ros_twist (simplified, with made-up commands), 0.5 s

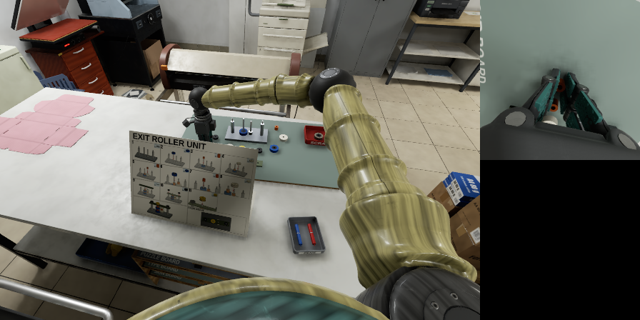R 894 -213 31, 0 0 -100, 85 -53 0, 13. Base. Head -24 46. Camera 124 -34 727, 64 -28 -72, -41 -91 0

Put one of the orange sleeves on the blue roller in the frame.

twist: {linear: {x: 0.000, y: -0.001, z: 0.056}, angular: {x: 0.00, y: 0.00, z: 0.00}}
gripper: {position: 0.000}
cmd_vel: {linear: {x: 0.000, y: 0.000}, angular: {z: 0.000}}
head: {pan: 0.00, tilt: 0.00}
